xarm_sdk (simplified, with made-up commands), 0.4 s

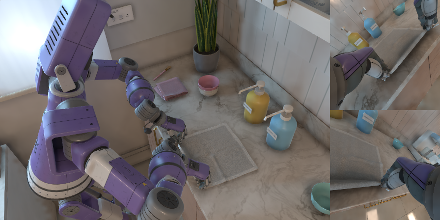R 392 -277 33, 7 -5 -100, 84 -54 9, 0, tips 14 38 126, 20 50 126, 3 50 125, -13 47 121. L 397 -58 35, 8 -3 -100, -92 38 -8, 0, tips 15 -38 126, 22 -52 126, 4 -52 126, -12 -47 122. Camera 132 -775 983, 21 68 -70, 92 -38 -9
right.set_servo_cartesian([392.0, -277.5, 33.5, 175.0, 0.0, 57.2])
right.set_gripper_position(0)
right.move_thumb(14.3, 38.0, 125.5)
right.move_index(19.8, 50.4, 125.6)
right.move_middle(3.3, 49.9, 124.9)
right.move_ring(-12.6, 47.0, 121.2)
left.set_servo_cartesian([397.5, -57.5, 35.2, -175.1, -0.1, -112.2])
left.set_gripper_position(0)
left.move_thumb(15.3, -38.0, 126.0)
left.move_index(22.3, -51.9, 126.1)
left.move_middle(4.2, -51.7, 126.1)
left.move_ring(-12.4, -46.8, 121.5)

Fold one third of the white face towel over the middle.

right.set_servo_cartesian([402.3, -277.3, 46.4, 175.0, 0.0, 57.2])
right.move_thumb(16.3, 57.6, 118.6)
right.move_index(19.5, 38.3, 121.3)
right.move_middle(3.9, 46.2, 123.0)
right.move_ring(-12.6, 47.4, 121.1)
left.set_servo_cartesian([408.4, -59.1, 48.6, -175.3, -0.1, -112.1])
left.move_thumb(16.7, -58.2, 119.0)
left.move_index(20.4, -40.9, 122.3)
left.move_middle(4.5, -46.1, 123.2)
